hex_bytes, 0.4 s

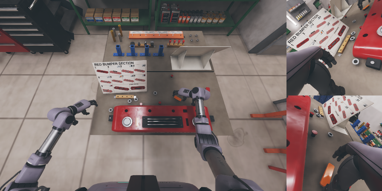R 318 825 302, -2 100 1, -82 -2 57, 80, tips 15 -1 125, 25 94 125, 5 94 125, -11 40 66, -27 37 59. L -391 732 174, 2 100 2, -57 3 -82, 64, tips 15 -8 124, 24 -86 125, 5 -86 126, -11 -40 66, -27 -37 59. Base. Head 0 69. Camera 875, 0 93 36, 100 0 0

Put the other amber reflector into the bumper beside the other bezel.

7FE7F69218008008002AB80080080080080080080080080080080080080080080080080080080080080055B800800800800800800800800800800800800800800800800800800800800
